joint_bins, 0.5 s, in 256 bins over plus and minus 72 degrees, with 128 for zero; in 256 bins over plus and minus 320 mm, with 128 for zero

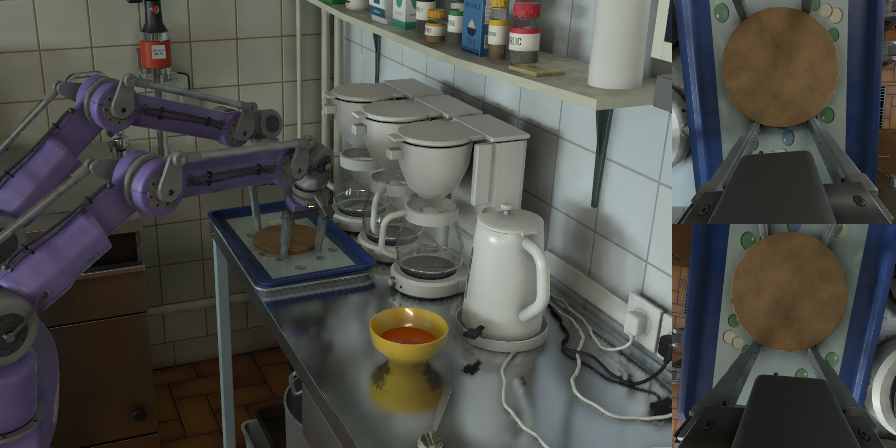R joints -28 59 91 10 78 -69, 587 220 865, -3 25 -97, 100 10 0, 71. L joints 23 46 103 16 87 -109, 574 380 865, 3 -24 -97, -100 -9 0, 71. Torso joints 292. Camera 36 -1442 1636, 33 87 -38, 94 -35 1

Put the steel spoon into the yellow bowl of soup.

133 114 122 126 129 128 255 129 122 114 129 128 127 255 128
